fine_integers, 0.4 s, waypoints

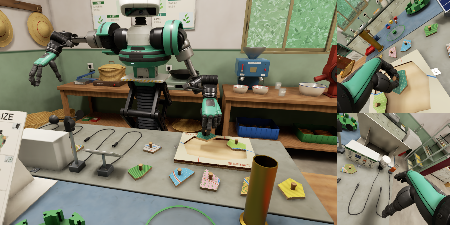R 431 -317 264, 1 1 -100, 98 -21 0, 96, tips 15 -12 123, 21 106 124, 4 106 125, -13 107 122, -28 104 102. L 416 439 89, 2 -1 -100, -98 -22 -1, 6, tips 15 -35 125, 24 -55 126, 7 -57 125, -10 -41 64, -22 -40 57. Base. Camera 1165 492 445, -90 -26 -35, -27 96 -1
43065,-31712,26432,-24380,-19801,-130,9600,1496,-1203,12306,2110,10564,12424,396,10632,12533,-1254,10667,12163,-2814,10435,10223,41644,43902,8895,-24526,19614,-309,629,1488,-3473,12454,2425,-5519,12571,676,-5685,12531,-973,-4090,6359,-2166,-3982,5732,0,0,0

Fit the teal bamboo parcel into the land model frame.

43075,-31707,26421,-24379,-19799,-122,9600,1492,-1201,12307,2112,10562,12425,393,10631,12533,-1256,10666,12163,-2815,10434,10224,43873,54391,8634,-28009,13687,-197,0,1685,-3771,12355,2376,-5328,12522,663,-5492,12539,-974,-4093,6310,-2142,-3935,5769,0,0,0
